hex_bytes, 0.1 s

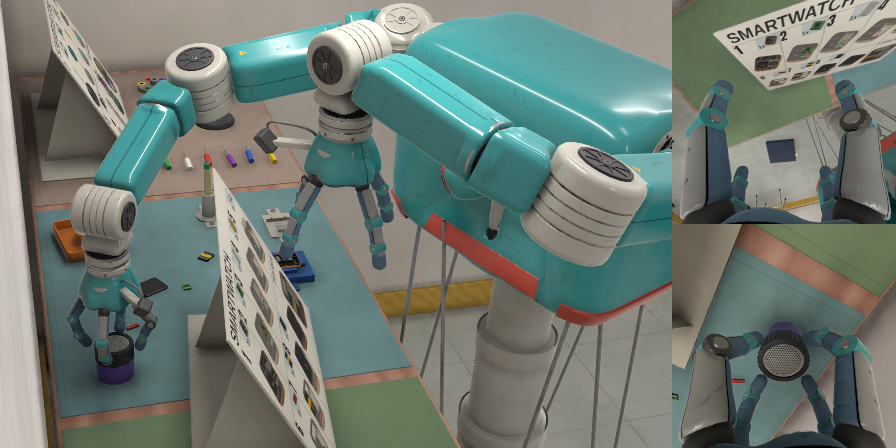R -269 932 1227, 1 100 0, -100 1 6, 61, tips 0 -37 122, 37 0 123, 0 37 122, -37 0 122. L 37 626 1052, 0 100 0, -61 0 79, 126, tips 0 73 123, 73 0 123, 0 -73 123, -73 0 123. Base. Camera 991, 3 51 86, 100 -5 0

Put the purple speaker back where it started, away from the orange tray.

7F28017378008008005EE8007FF80D7FC80080E800800800800800800800800800800800800000800800800800800800800800800800800800800800800
